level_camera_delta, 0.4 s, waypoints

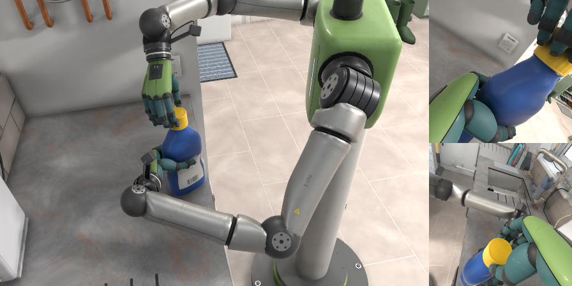R -124 591 749, 24 97 -5, -20 0 -98, 41, tips 13 20 124, 21 76 125, 4 77 125, -12 69 122, -28 85 110. L -123 732 750, 76 34 56, 59 0 -81, 54, tips 16 -11 125, 20 -81 125, 3 -80 125, -13 -80 121, -28 -79 109. Camera 1761, -4 68 73, 100 5 0

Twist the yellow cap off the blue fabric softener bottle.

R500503500501492499485t504538486i499476494m500485496r500500500 L500500500500500500486t503457488i500523496m501513497r500505499l500503500
